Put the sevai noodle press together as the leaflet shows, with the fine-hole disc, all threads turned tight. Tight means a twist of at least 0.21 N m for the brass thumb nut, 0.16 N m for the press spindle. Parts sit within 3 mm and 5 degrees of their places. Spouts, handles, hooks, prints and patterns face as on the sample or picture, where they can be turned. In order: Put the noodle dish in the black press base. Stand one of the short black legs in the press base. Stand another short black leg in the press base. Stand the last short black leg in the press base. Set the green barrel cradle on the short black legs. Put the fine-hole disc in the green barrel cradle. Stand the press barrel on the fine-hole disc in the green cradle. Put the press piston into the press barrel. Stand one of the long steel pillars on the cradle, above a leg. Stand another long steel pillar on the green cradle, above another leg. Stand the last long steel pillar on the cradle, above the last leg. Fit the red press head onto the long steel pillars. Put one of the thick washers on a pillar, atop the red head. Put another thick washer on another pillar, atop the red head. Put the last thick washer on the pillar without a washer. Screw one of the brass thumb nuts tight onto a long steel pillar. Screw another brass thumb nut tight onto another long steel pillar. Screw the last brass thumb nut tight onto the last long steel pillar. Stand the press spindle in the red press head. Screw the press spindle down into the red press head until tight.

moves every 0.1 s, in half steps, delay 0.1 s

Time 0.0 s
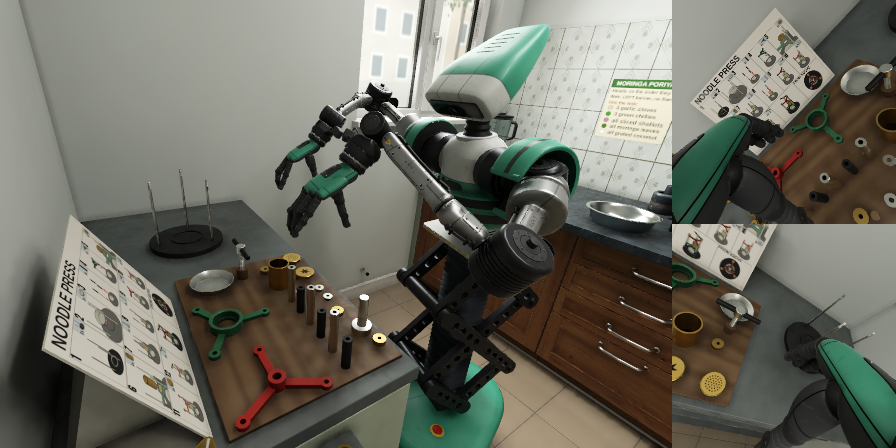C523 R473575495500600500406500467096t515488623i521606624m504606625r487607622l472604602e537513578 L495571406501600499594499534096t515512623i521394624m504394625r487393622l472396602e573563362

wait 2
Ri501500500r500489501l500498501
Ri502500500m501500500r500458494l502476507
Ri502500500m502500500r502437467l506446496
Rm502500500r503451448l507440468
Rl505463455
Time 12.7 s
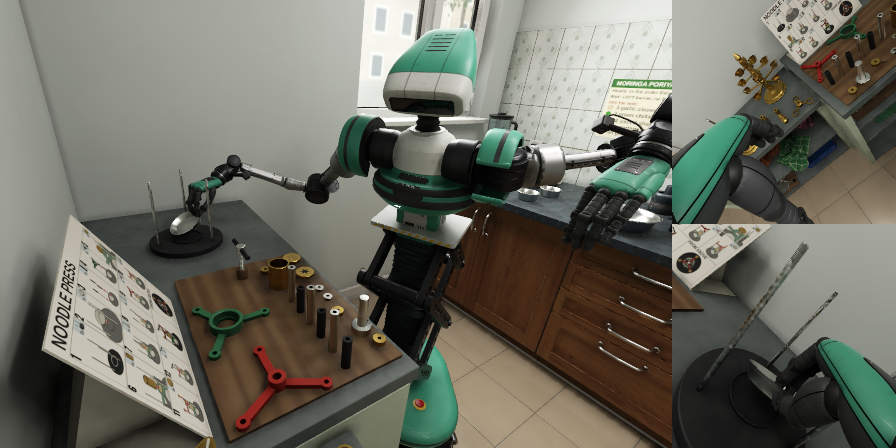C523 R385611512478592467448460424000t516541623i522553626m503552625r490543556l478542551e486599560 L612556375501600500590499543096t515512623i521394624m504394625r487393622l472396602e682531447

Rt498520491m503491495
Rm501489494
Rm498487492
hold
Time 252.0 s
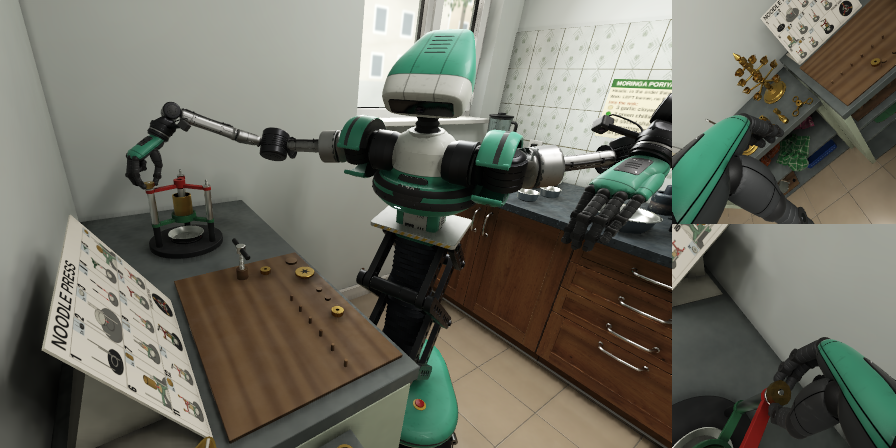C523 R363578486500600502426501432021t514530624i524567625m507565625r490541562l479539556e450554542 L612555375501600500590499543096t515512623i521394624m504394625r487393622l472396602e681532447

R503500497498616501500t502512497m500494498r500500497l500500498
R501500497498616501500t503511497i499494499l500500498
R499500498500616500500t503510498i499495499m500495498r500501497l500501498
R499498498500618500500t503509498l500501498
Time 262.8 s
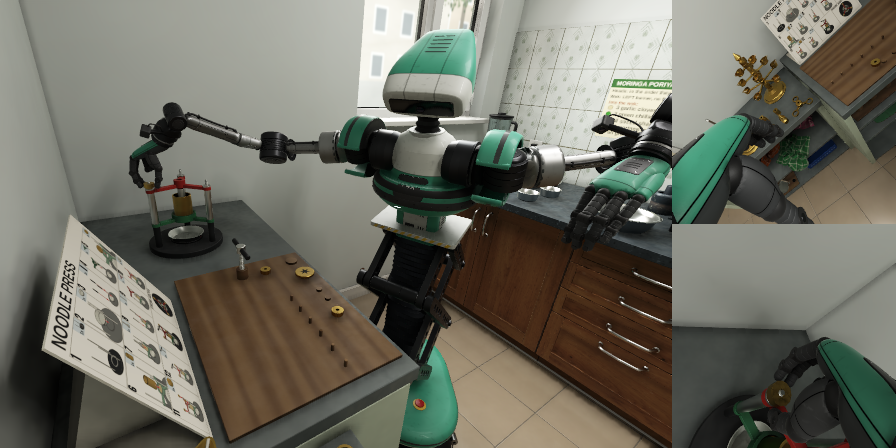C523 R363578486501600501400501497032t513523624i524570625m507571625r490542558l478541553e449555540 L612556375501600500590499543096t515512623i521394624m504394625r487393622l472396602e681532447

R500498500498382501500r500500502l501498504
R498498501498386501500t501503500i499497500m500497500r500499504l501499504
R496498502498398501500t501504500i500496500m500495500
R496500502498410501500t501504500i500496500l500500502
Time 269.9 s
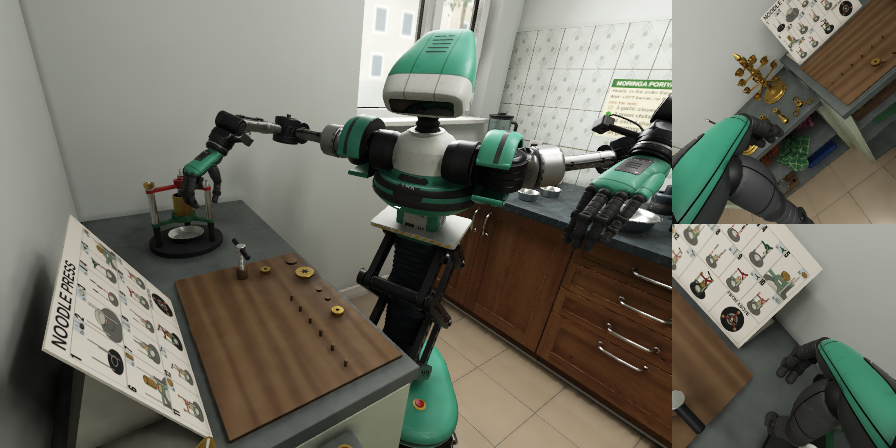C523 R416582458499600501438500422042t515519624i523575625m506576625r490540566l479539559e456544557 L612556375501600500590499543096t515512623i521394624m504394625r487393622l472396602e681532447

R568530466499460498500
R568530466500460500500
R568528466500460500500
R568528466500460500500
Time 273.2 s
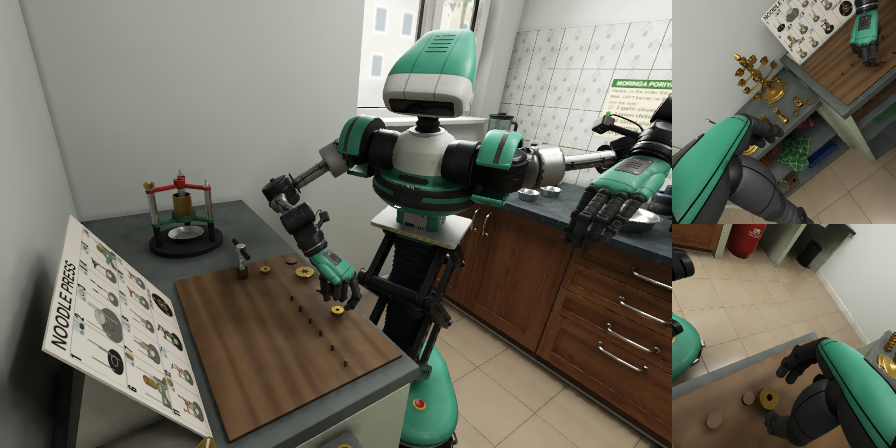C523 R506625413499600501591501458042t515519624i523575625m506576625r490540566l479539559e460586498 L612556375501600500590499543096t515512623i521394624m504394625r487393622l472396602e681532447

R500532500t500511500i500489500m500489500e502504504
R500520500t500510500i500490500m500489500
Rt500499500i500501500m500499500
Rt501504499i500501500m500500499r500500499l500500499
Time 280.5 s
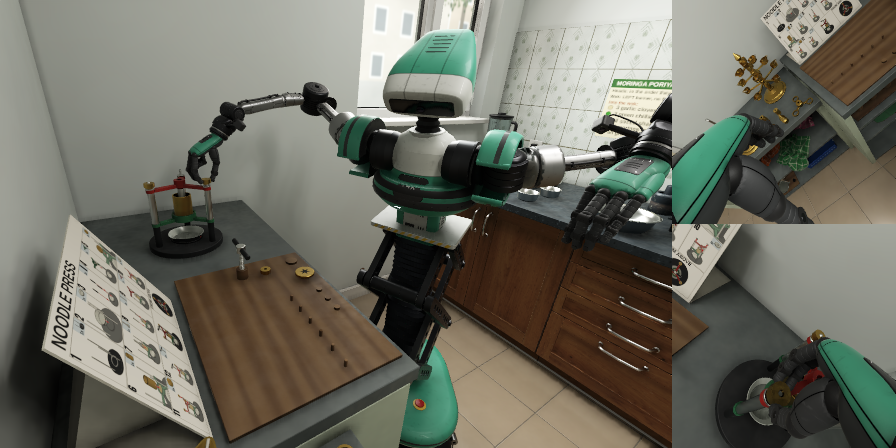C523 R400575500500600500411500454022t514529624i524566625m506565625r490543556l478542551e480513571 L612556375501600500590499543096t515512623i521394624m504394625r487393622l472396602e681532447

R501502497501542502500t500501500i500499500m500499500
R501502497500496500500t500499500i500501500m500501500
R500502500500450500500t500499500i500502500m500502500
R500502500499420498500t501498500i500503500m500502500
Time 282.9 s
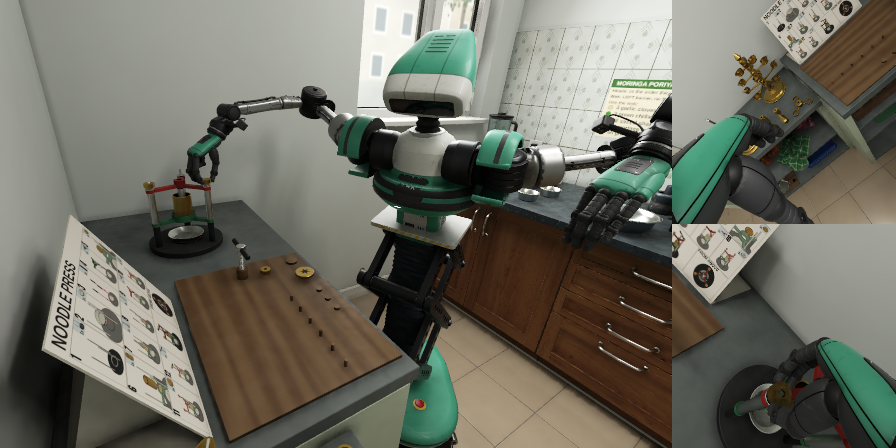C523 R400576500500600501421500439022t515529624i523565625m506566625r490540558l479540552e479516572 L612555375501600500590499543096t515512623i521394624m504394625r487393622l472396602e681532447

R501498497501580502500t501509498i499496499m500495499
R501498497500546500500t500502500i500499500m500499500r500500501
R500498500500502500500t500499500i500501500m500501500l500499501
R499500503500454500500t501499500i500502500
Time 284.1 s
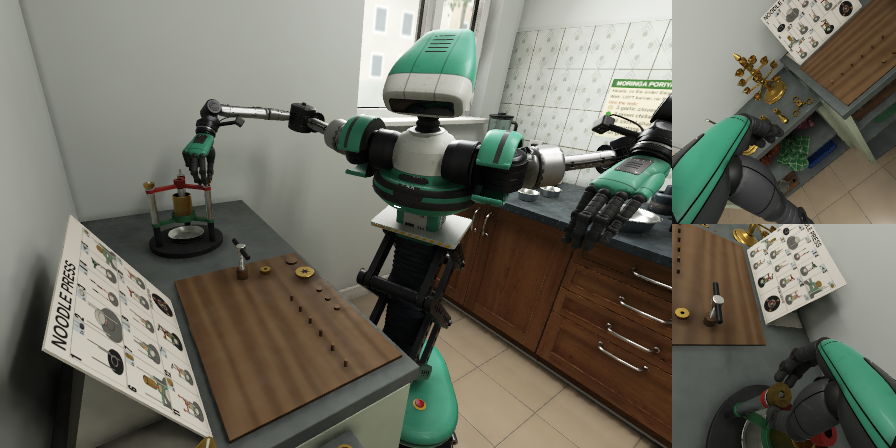C523 R400576500500600500506500400029t515525624i524569625m506569625r490540563l479539557e465537568 L612556375501600500590499543096t515512623i521394624m504394625r487393622l472396602e681532447

R498500501503392501500l500500503
R500502500502426499500t500502500i500501500m500500499
R500502500502470499500t500508498i500498499m500498499r500500498l501501498
R501500502503528501500t500516495i499495498m500495497r500500497
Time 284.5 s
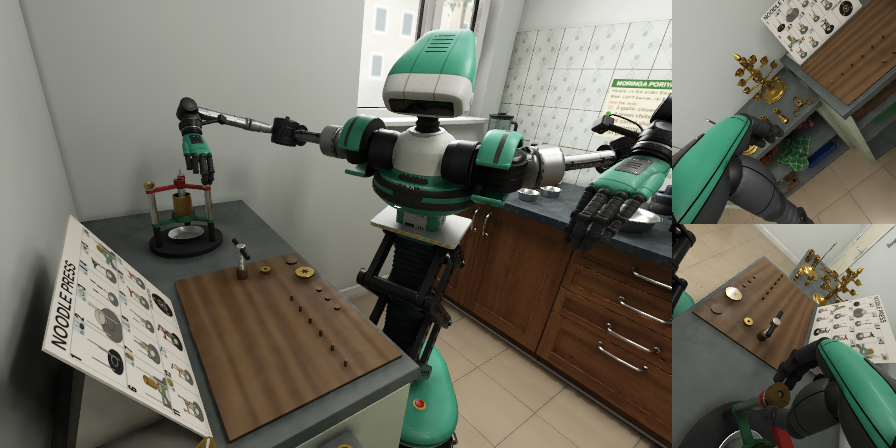C523 R400577499500600500555499416025t517527625i524566625m506566624r490540566l479539559e455546555 L611556375501600500590499543096t515512623i521394624m504394625r487393622l472396602e681532447

R501500502503572501500t500518494i499493498m500494497l501500497
R503500501502600499500m500495498r500500497l501500497
R502498499500608500500t501518495i499492498m500492498r500500497
R502500499500610500500t502519494i499491498r500500497l500500498
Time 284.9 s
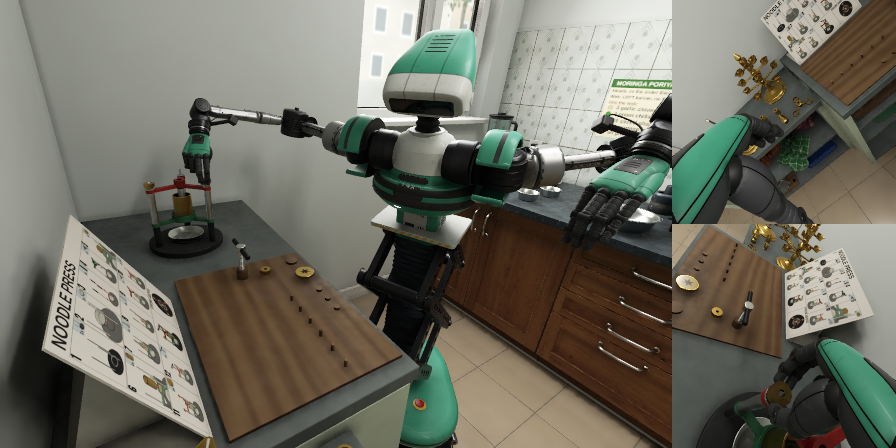C523 R400577500500600501509501400022t515529624i524565624m506566624r490540562l479539556e462538565 L612555375501600500590499543096t515512623i521394624m504394625r487393622l472396602e681532447

R502500499498610501500t503519494i499492498r500500497l500500498
R502500499498608501500t503518494i499493498l500500498
R502498499501604502500t504517495i499494498r500501497l500501498
R501498497501584502500t504515496i499494499m500493498l500501498
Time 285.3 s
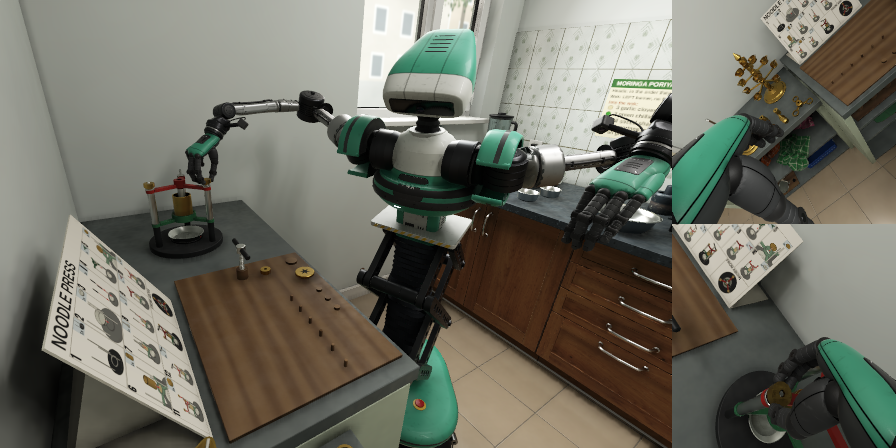C523 R400576500500600500432500427022t515529624i524565625m506566625r491540559l479540553e478519573 L612556375501600500590499543096t515512623i521394624m504394625r487393622l472396602e681532447

R500500496501560502500r499501498
R501500497500542500500t503514497i499494499l500501499
R501500497500536500500t503514497i499495499m499494498r499501499l500501499
R501500497500536500500t504512497
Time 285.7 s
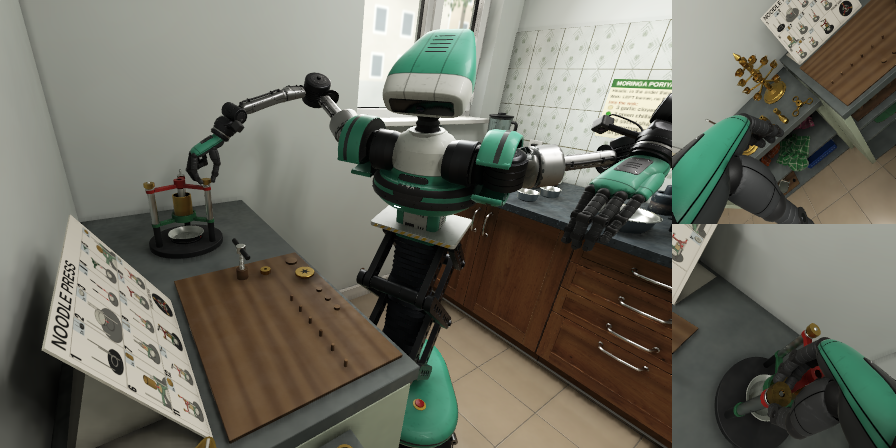C523 R400576500499600500411499454022t515529624i524565625m506566625r490541557l478541552e481508568 L612555375501600500590499543096t515512623i521394624m504394625r487393622l472396602e681532447

R501498497503536501500t504511497i499496499m500495498e502472475
R499498498503526501500t502505499i500498499m500498499
Rt499500500i500499500m501500500
R499498498500492500500t500499500i500501500m500501500
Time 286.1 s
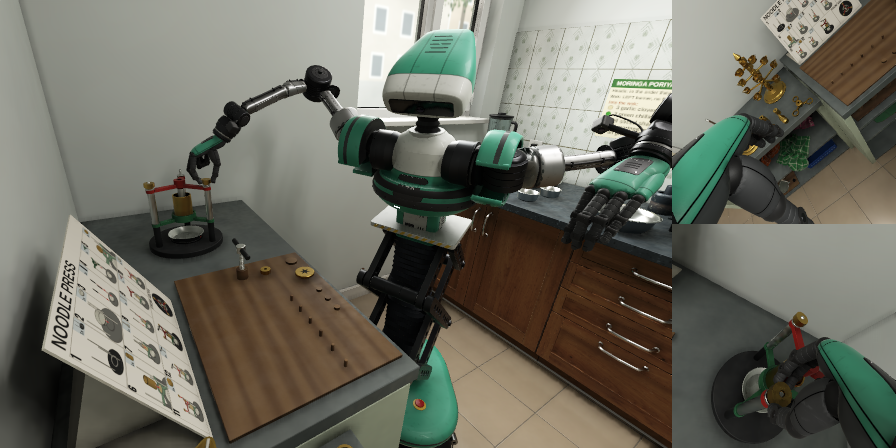C523 R400576500499600500404499471023t515528624i524565625m506566625r490542556l478542551e482504565 L612556375501600500590499543096t515512623i521394624m504394625r487393622l472396602e681532447

R500500500500478500500t500499500i500502500m500502500
R498500501500468500500t500498500i500503500m500502500
R499500503502466499500t500497500i500503500m500503500
R498500501502464499500m500501500
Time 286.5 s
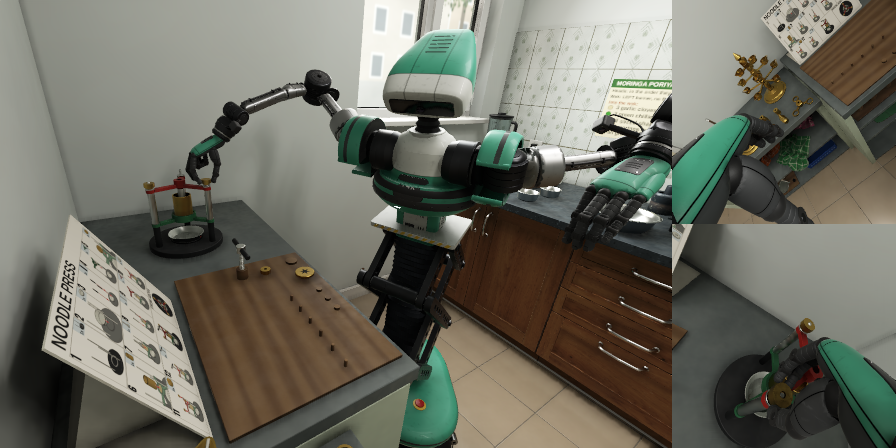C523 R400576499499600500411499454029t515525625i524568625m506569625r490542556l478542551e481509569 L612556375501600500590499543096t515512623i521394624m504394625r487393622l472396602e681532447

R500500500500464500500t500498500r500499501l500500501
R500500500500452500500i500501500r500500502
R499500503500430500500i500501500m500501500r500499506l501498505
R499500503500410500500r500499504l500499503
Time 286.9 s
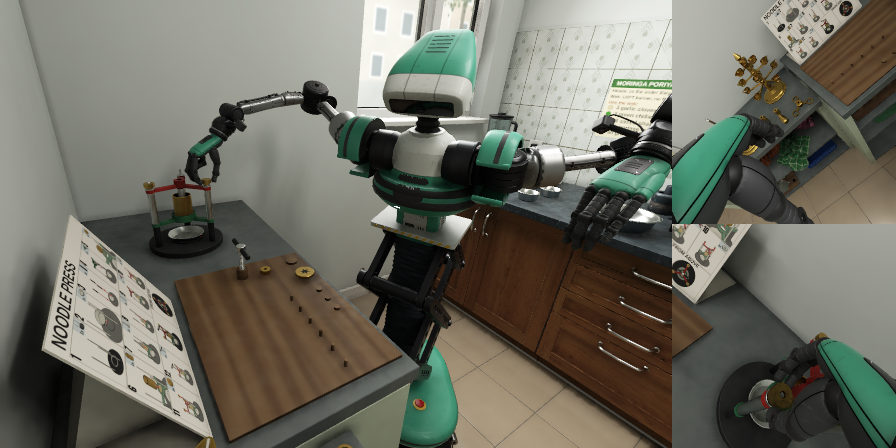C523 R400576500500600500426500432031t515524624i524569625m506569625r490541558l478541552e479516572 L612556375501600500590499543096t515512623i521394624m504394625r487393622l472396602e681532447

R498500501501398502500l501497504
R498500501501392502500r500500502l501498503
R497500499501390502500
R499500498500388500500t500505500i500496500m500496500r500500504l500501503
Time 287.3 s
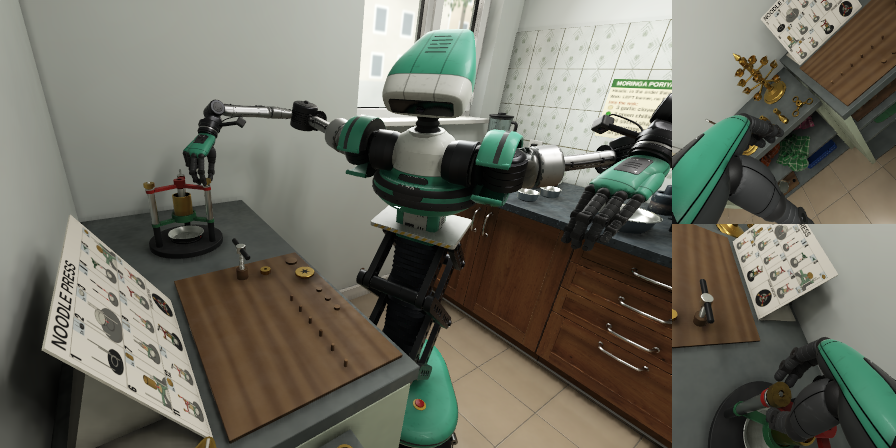C523 R400576500500600500497500400032t515523624i524570625m506570625r490540563l479538558e467535569 L612556375501600500590499543096t515512623i521394624m504394625r487393622l472396602e681532447

R500500500502390499500
R499502503502406499500t500505500i500496500m500496500
R498502501502444499500t500503499i499500500m500501500
Rt500508498i500498499m500499499r500500499l500500499
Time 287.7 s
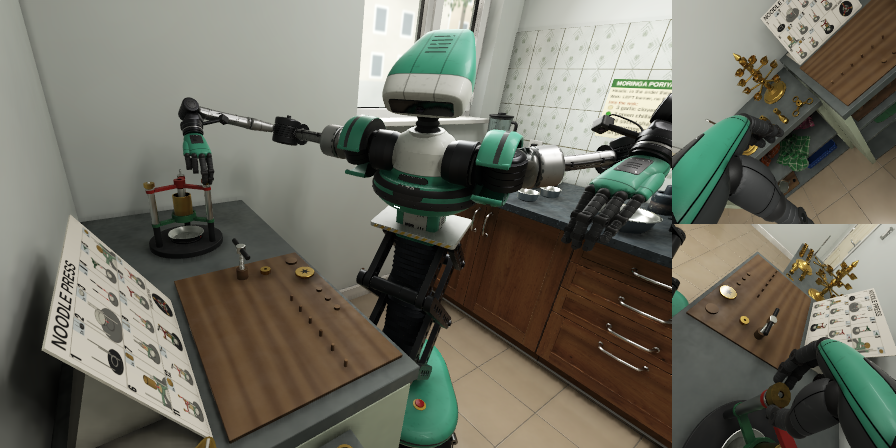C523 R400577499501600499555499417025t516526625i524566625m506567625r490540566l479539560e454546554 L611556375501600500590499543096t515512623i521394624m504394625r487393622l472396602e681532447

R500500500503498501500t500514496i499495498m500496498r500500497l501500497
Rt501518495i499493498m500493498
Rt501520494i499492498m500494498r500500497l501501497
Rt501520494m500494498r500500497
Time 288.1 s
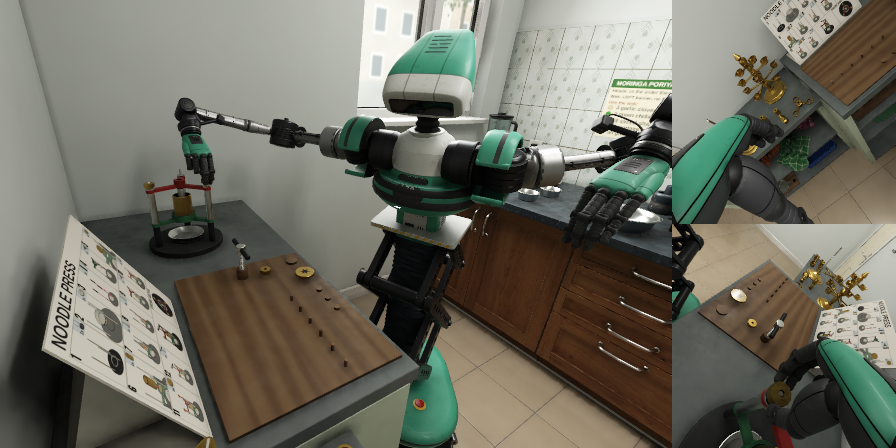C523 R400577500501600500557499418023t516528624i523565625m506565624r490540563l479539557e454547554 L612555375501600500590499543096t515512623i521394624m504394625r487393622l472396602e681532447

R502500499503504501500l500500498
R502500499501506502500t501519494r500500497l500500498
Rt501518495m500495499l500500498
Rt501517495i499494499m500496499r500501497l500501498
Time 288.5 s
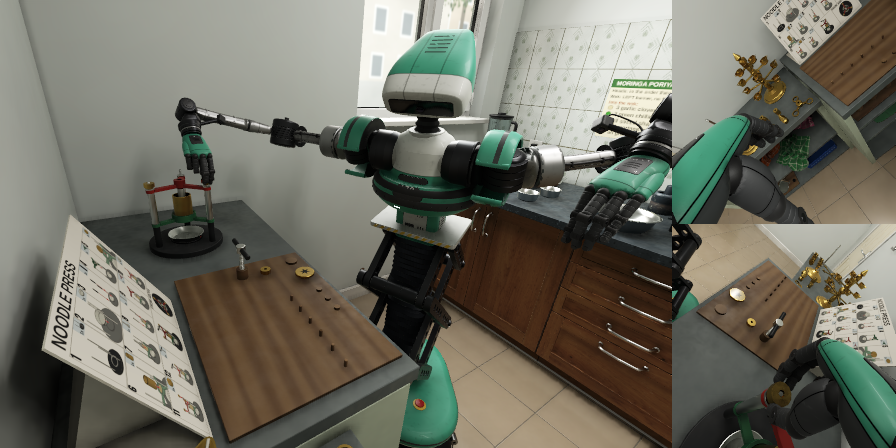C523 R400577500500600500555500416022t516528624i523565625m506565624r490540559l479540554e455546555 L612555375501600500590499543096t515512623i521394624m504394625r487393622l472396602e681532447

Rl500501498
Rt501515496i499495499r500501498l500501498
R499500498503516501500t501514497m500497499r500501498
R500500500503552501500t501513497i500496499l500501499
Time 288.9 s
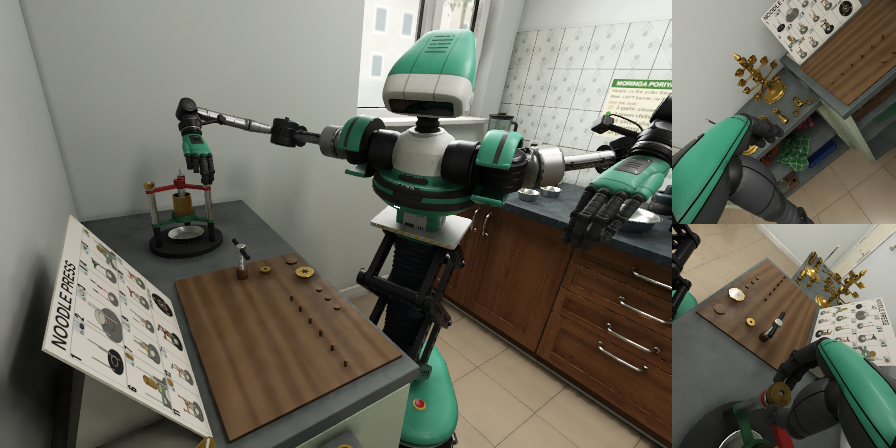C523 R400577500500600500553500415023t516527624i523565625m506565624r490541557l478541552e455546555 L612556375501600500590499543096t515512623i521394624m504394625r487393622l472396602e681532447

R500500500502588499500t501513497m500498499r500501499
R503500501500606500500t500510497i500497499r500502499
R502500499500610500500i499497499
R502500499500610500500t502510497
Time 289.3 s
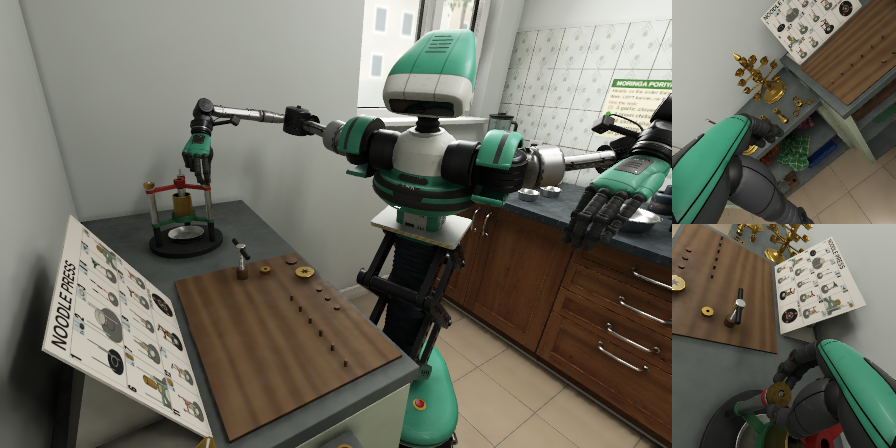C523 R400576500500600501500501400023t515528624i524565625m506566624r490543556l478542551e464537567 L612555375501600500590499543096t515512623i521394624m504394625r487393622l472396602e681532447

R499500498500610500500t503512497i499496499m500496499
R500500500499606503500t503514497i499495499m500495499
R502500499499602503500t503515496
R501500497498598501500i499494498m499494498
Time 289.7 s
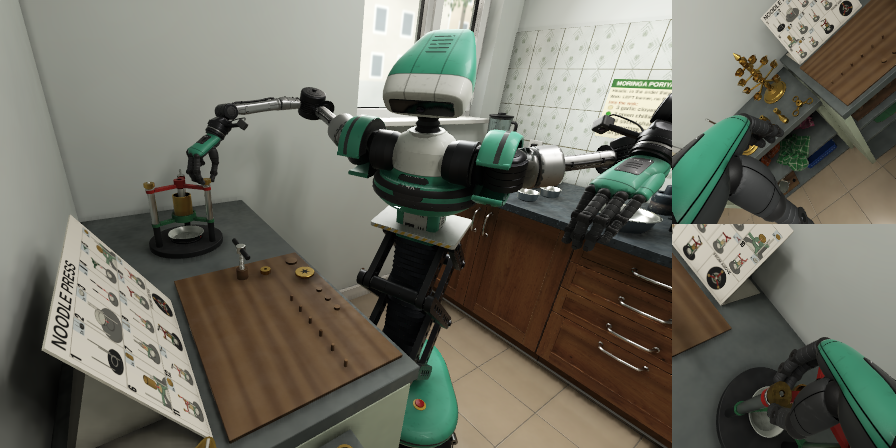C523 R400576500499600501426500433022t516529624i524565625m507566625r490543556l478542551e479516572 L612556375501600500590499543096t515512623i521394624m504394625r487393622l472396602e681532447

R498500496500594500500t502511497i499495498m499495498
R499500498500564500500t501504499i500498499m500498499e508438453
R499500498500526500500t500499500i500501500m501500500e498490490
R498500501497476499500t500499500m501501500e492546536
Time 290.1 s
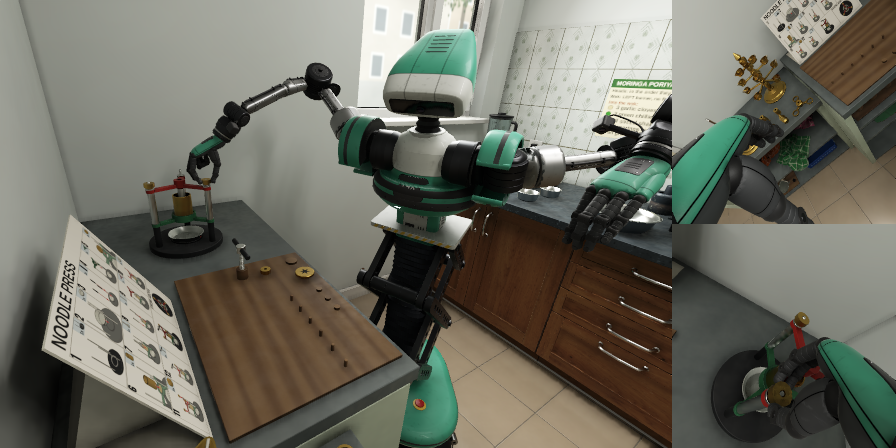C523 R400576499499600501405499470023t515528624i524566625m506567625r490543556l478542551e482503564 L612556375501600500590499543096t515512623i521394624m504394625r487393622l472396602e681532447

R499500503499436498500t500498500i500502500m500502500
R499500503500412500500t500498500i500503500m500503500
R498500501500404500500t499498500i500503500m500503500
R499500498500402500500m500501500
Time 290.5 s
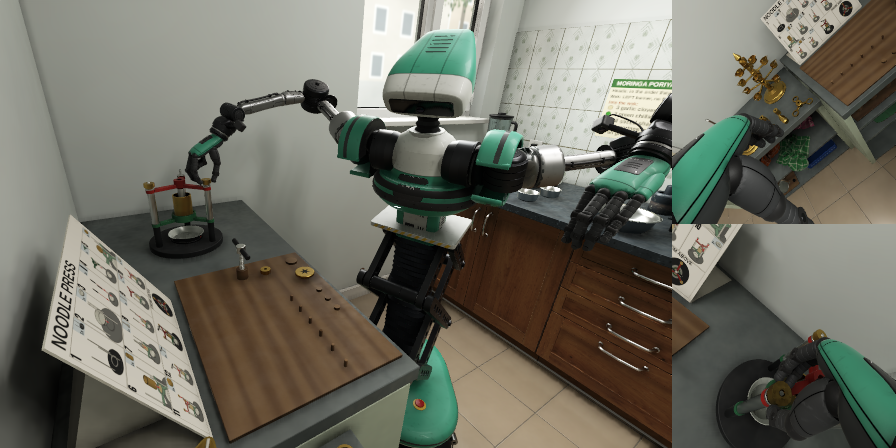C523 R400576500500600501431500427029t516525624i524569625m507570625r490543556l478542551e478520574 L612555375501600500590499543096t515512623i521394624m504394625r487393622l472396602e681532447

R499500498500396500500t500498500r500499502l500499501
R498500501501392502500r500496503l501498505
R498500501500390500500t500499500r500499505l500499503
R498500501500390500500t500504500i500497500m500497500r500499509l501498507
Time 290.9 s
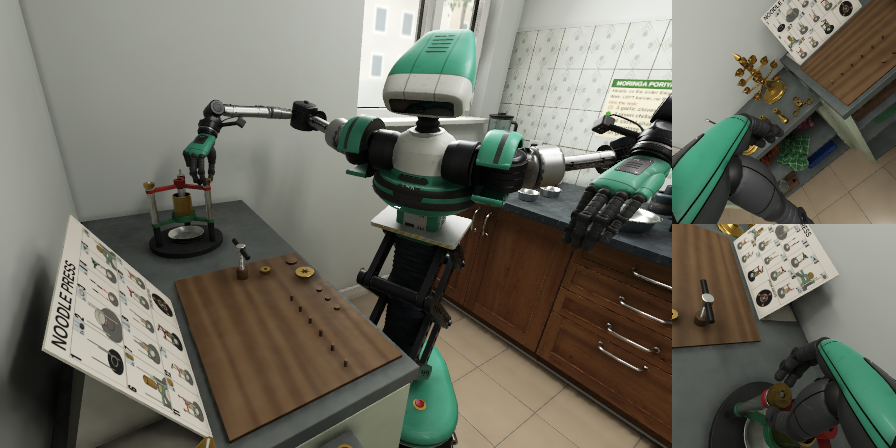C523 R400576500500600500497500400031t515524624i524570625m507570625r490541559l478540555e466535569 L612556375501600500590499543096t515512623i521394624m504394625r487393622l472396602e681532447

R498500501500390500500m500496500
R498500501501406502500t500504500i500497500
R500502500503446501500t499499500i500497501m500497501
R500502500503498501500t499505499i499500500m500499500r499500500
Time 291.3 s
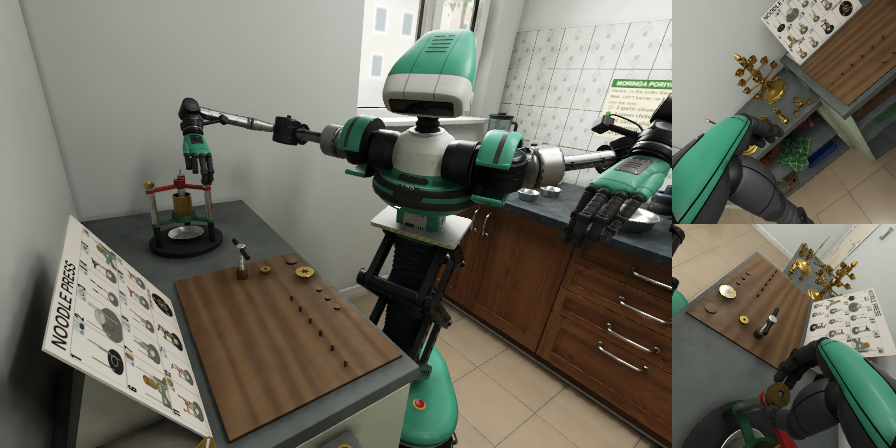C523 R400576499500600499553499415026t516526625i524567625m506566625r490540566l479539560e456545557 L612556375501600500590499543096t515512623i521394624m504394625r487393622l472396602e681532447

R501500502503552501500t500514497i499497499m500496499r500500497l500501498
R502498504502588499500t501517495i499495498m499495497r500500497l501500497
R503498503500606500500t502514496i500496499m500497498r500500497l501500497
R504498500500610500500i500495498m500496498r500500497l501500497
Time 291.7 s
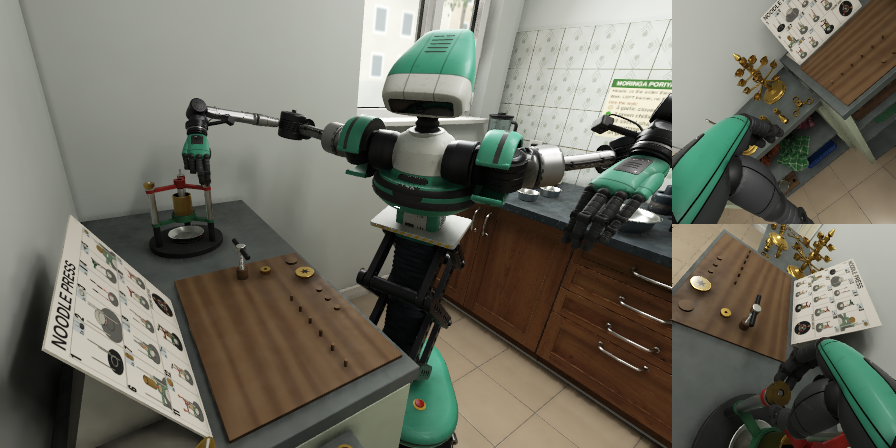C523 R400577500500600501518501402022t513529624i523566625m506565624r490540564l479539557e460540563 L611555375501600500590499543096t515512623i521394624m504394625r487393622l472396602e681532447

R504498498498612501500t504513496i499494498m500495498r500500497
R504498498498610501500t504514496i499493498r500500497l500500498
R504496498498604501500t505517496i499492499m499493498r500500497l500500498
R503496497498598501500t505517495i499492498l500500498e544408486
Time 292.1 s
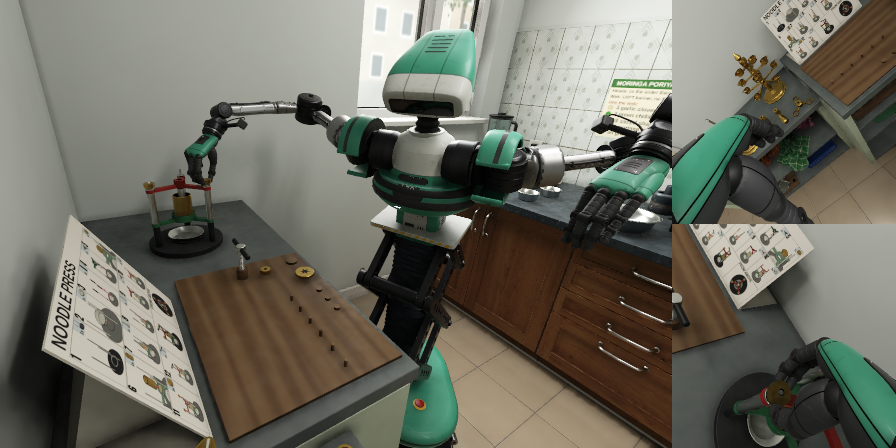C523 R400577500500600501439501420021t513529624i523566625m506565624r490540560l479539554e477522574 L612555375501600500590499543096t515512623i521394624m504394625r487393622l472396602e681532447

R503498497501596502500i499491497m500492497r500501497l500501498
R502498495501594502500t504514496i499492498m500494498
R503498492501568502500t501506498i500496499m500497499r499500500
R501498493499530503500t499500500i500500501m500501500r500499502l500499501
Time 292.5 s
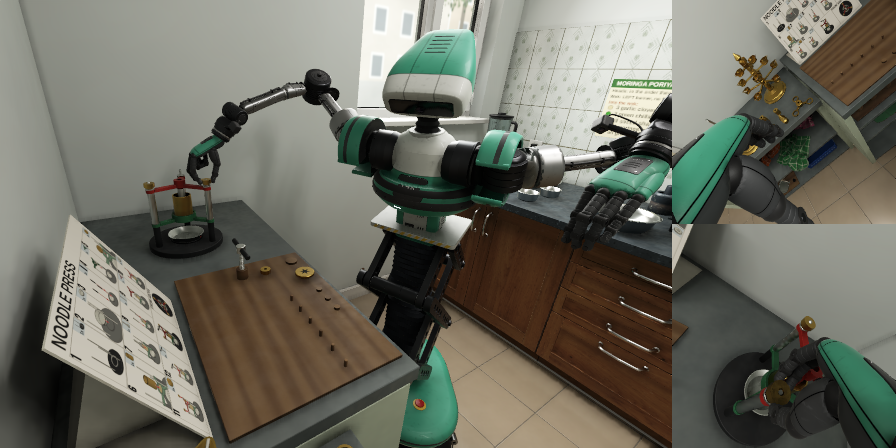C523 R400576500500600501407500464021t514529624i523566625m506564624r490541557l479540552e481507567 L612555375501600500590499543096t515512623i521394624m504394625r487393622l472396602e681532447

R500498496498480501500t500499500i500501500m500501500
R502498499500438500500t501499500i500502500m500502500
R500498500500412500500t502499500i500503500m500502500
R498500501500406500500t501498500i500503500m500502500
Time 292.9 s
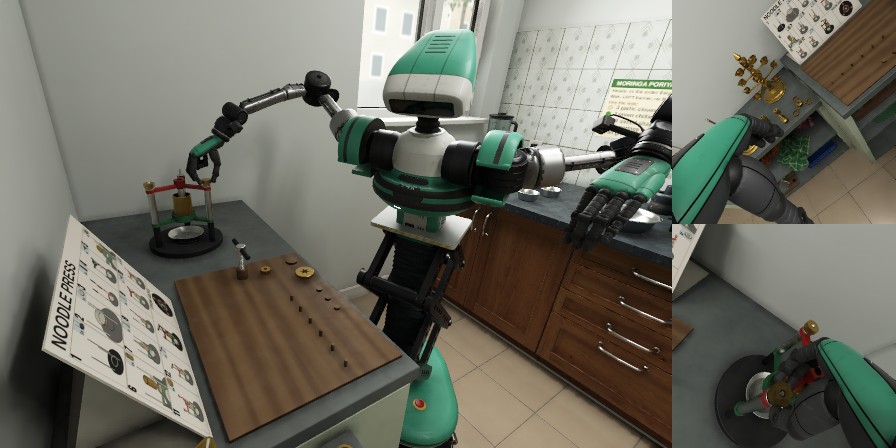C523 R400576500500600500415500447026t513527624i524568625m506567625r490540559l478539553e481508568 L612556375501600500590499543096t515512623i521394624m504394625r487393622l472396602e681532447

R498500501500402500500m500502500
R500500500501396502500i499500500m500501500
R499500498501392502500i500499500
R497500499501390502500t500499500l500500501
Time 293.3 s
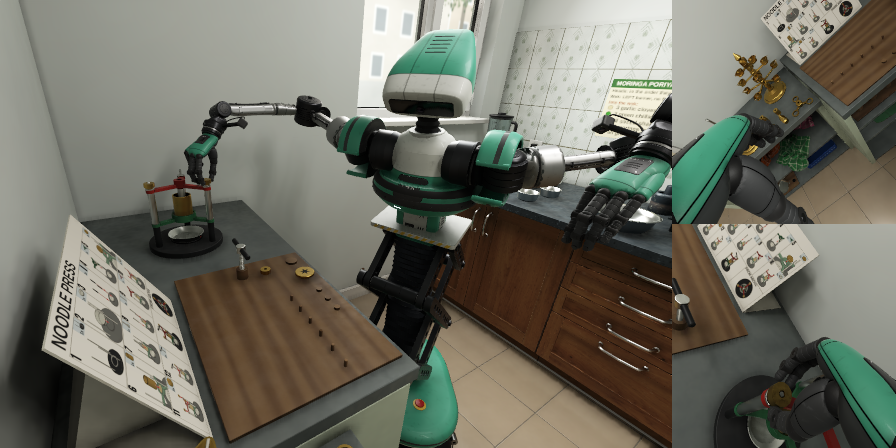C523 R400577500500600500476500403029t514525624i523569625m506569625r490540559l478539553e470532572 L612556375501600500590499543096t515512623i521394624m504394625r487393622l472396602e681532447

R498500501500390500500t501503500i501497500m501497500r500500507l500500506
R498500501500390500500t501504500i500496500m501496500
R498502501503404501500t501499500i500496500
R498502501503442501500t500504499i500499500m499500500
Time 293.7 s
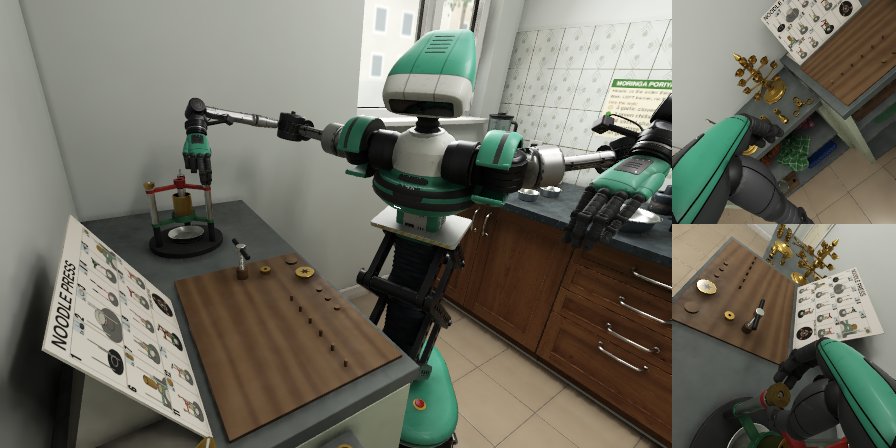C523 R400577499500600499547499412026t515525624i524566625m507566625r491540566l478539559e456545557 L612555375501600500590499543096t515512623i521394624m504394625r487393622l472396602e681532447

R501502502503492501500t501512497i499497499m499497499r500501498l501501498
R502500504503548501500t502520494i499493497m499494497r500500497
R503498503502586499500t502520494i499491497m500493497l501501497
R503498501500604500500t503520494i499490497m500493497r500500497
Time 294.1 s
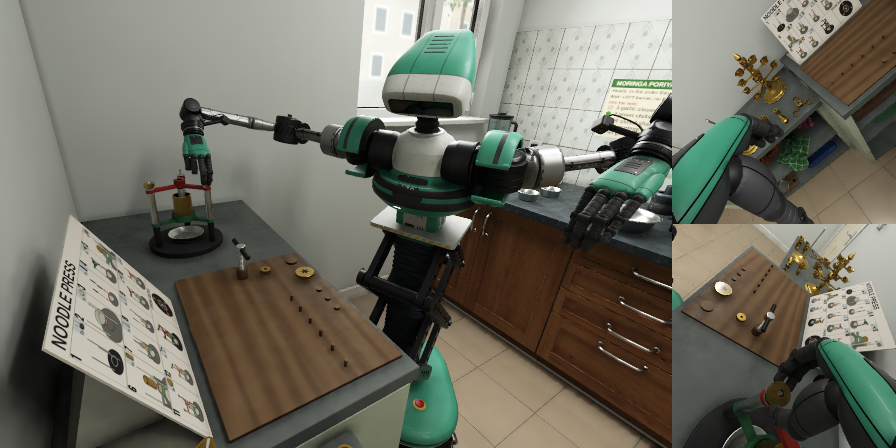C523 R400577500500600501529501404021t513529623i524565625m506564624r491540563l479540557e460541562 L611555375501600500590499543096t515512623i521394624m504394625r487393622l472396602e681532447

R503498501500610500500t505519495l500500498
R504498500500612500500m500493498r500500497l500500498
R504498498498610501500t505517495m500494498r499500497l500500498
R504498498498606501500t505515496i498491498l500501498
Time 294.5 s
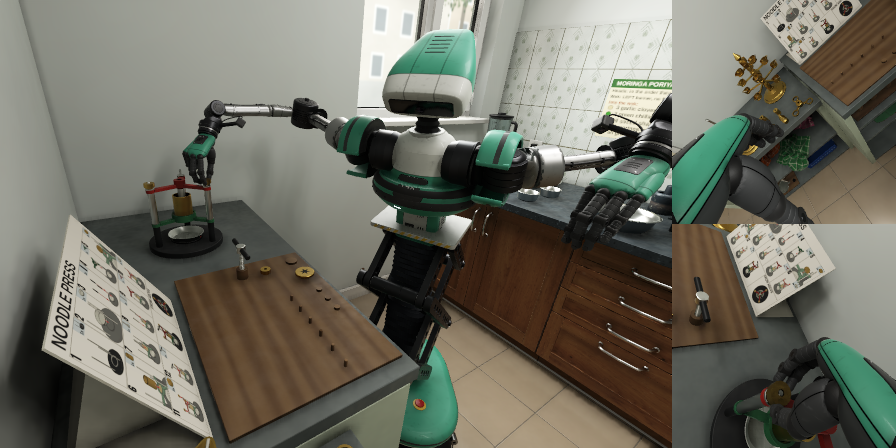C523 R400577500500600501465501406020t513529624i524565625m506564624r491540560l479540554e471530572 L612556375501600500590499543096t515512623i521394624m504394625r487393622l472396602e681532447

R504498498498602501500t506513496i499492498m500495498r500501497l500501498
R503498497501598502500t505512497i499492498l500501498
R504498494501594502500t504510498i499493498m500496499
R504498494499570503500t502505499i499497499m500498499
